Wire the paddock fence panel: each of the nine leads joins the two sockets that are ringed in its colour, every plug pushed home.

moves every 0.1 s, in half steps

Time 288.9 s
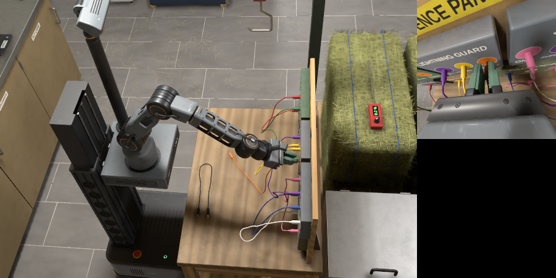C553 R544889504586551498489514402012e430830534

hold
R506500499
hold
hold
R514502499
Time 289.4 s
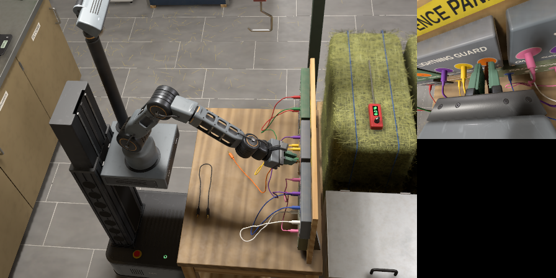C553 R544889504586551498489514402012e430831534

R522502497
R530502497500500498500
R532500497499500496500
R530500497
hold
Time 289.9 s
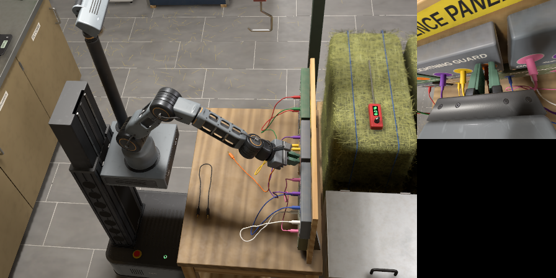C553 R547890503586552498489514402012e433833533

R510500500
R498500500500500498500
R496500501
hold
hold
